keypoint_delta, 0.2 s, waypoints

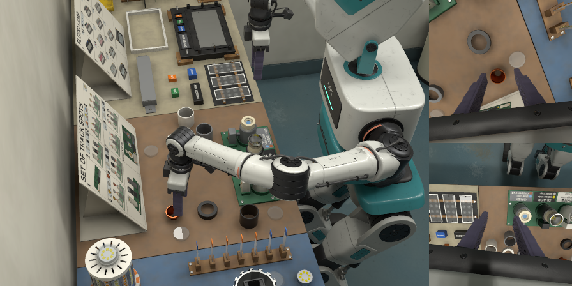R 129 1190 1402, 0 100 -1, 6 -1 -100, 54. L -100 1331 992, -5 100 1, -16 0 -99, 59. Base. Camera 1422, 0 74 68, 100 0 0

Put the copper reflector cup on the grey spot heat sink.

R496487554501499503503501504 L478527515494500499497500499 B500500500
